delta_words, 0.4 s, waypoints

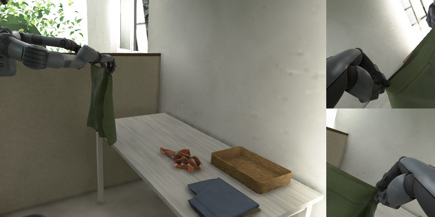R -320 209 1597, 11 83 55, 67 -47 57, 0, tips 15 38 124, 24 51 125, 6 52 125, -13 47 121. L -498 204 1902, 45 87 -21, -88 47 7, 0, tips 11 -41 121, 23 -47 124, 6 -50 125, -13 -48 121. Base. Camera 1548, 1 27 96, 100 -4 0

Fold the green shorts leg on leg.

R right 2 down 1 away 1 tipaway 0 open 1t508540479i498475487m500487493r500500500 L right 2 down 1 away 1 tipaway 0t511468483i498522488m500513493r500499500 B442500500
